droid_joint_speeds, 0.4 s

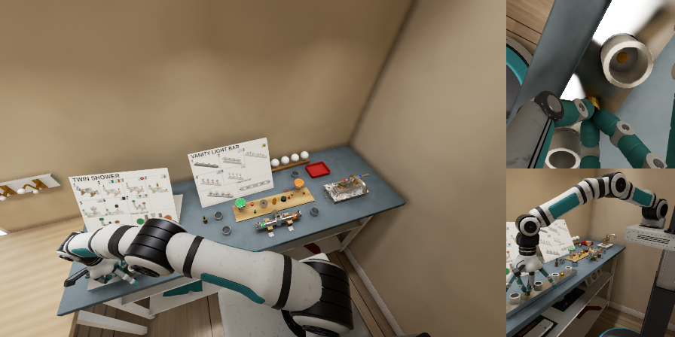R joints -60 73 51 0 56 85, 416 615 54, 0 0 -100, 91 -42 0, 5, tips 0 -9 144, 101 -33 139, 7 9 146, -7 9 145, -101 -33 138. Torso joints 863. Base. Camera 19 167 910, 66 -21 -72, -30 -95 0

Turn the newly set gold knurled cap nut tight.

[0.00, 0.01, -0.01, 0.00, 0.00, -0.02, 0.88, 0.000, -0.030, 0.006, 0.023, -0.007, -0.016, 0.019, 0.023, 0.006, -0.014, 0.022, 0.005, -0.024, -0.009, -0.019, 0.000, 0.000, 0.000, 0.000]
